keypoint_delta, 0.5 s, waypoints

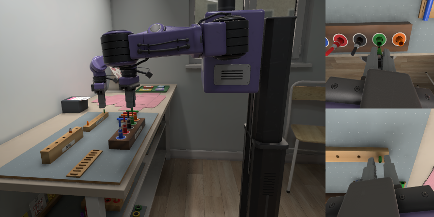R -326 306 1211, 0 100 0, -7 0 100, 19. L -144 252 992, -1 100 0, 34 0 94, 12. Base. Camera 1183, -1 26 96, 100 3 0

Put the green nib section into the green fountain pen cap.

R502524499 L500527499495500490504500511 B500500500
